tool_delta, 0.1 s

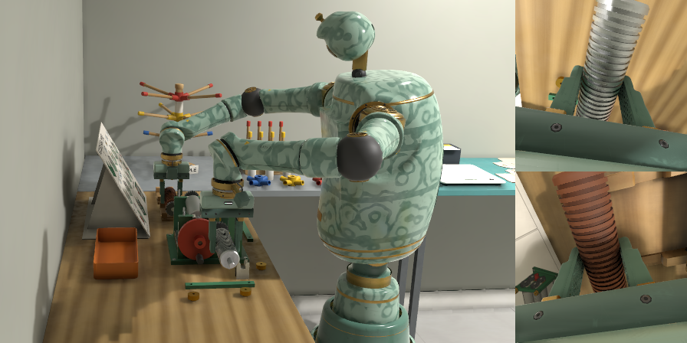R -247 655 2169, 0 100 -1, 98 0 18, 41. L -46 538 1447, 0 100 0, -98 0 -18, 41. Base. Camera 708, 1 25 97, 100 -5 0

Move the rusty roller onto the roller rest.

R500501510500500500487 L500499498500500500486 B500500500
